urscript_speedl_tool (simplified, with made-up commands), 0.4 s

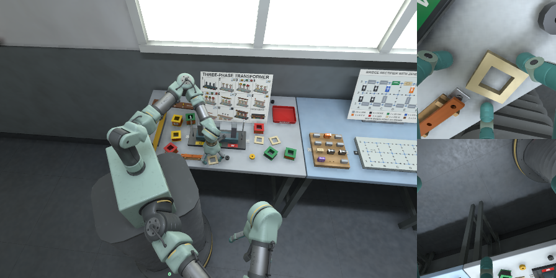R 133 923 220, 0 100 0, -51 -1 86, 142, tips 0 -82 147, 71 41 147, -71 41 147. L -20 1161 718, -1 100 0, 94 1 -33, 78, tips 0 45 147, 42 -25 147, -42 -24 147. Base. Camera 1175, -3 81 59, 100 3 0

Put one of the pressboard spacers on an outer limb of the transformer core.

right: speedl(in_tool([0.000, 0.000, 0.000, 0.00, 0.00, 0.00]), a=5)
right: rq_move(0)
right: set_thumb([0.000, 0.000, 0.000])
right: set_index([0.000, 0.000, 0.000])
right: set_middle([0.000, 0.000, 0.000])
left: speedl(in_tool([0.000, 0.000, 0.000, 0.00, 0.00, 0.00]), a=5)
left: rq_move(170)
left: set_thumb([0.000, -0.013, 0.001])
left: set_index([-0.020, 0.011, -0.001])
left: set_middle([0.005, 0.004, -0.001])
set_base([0.000, 0.000, 0.000])
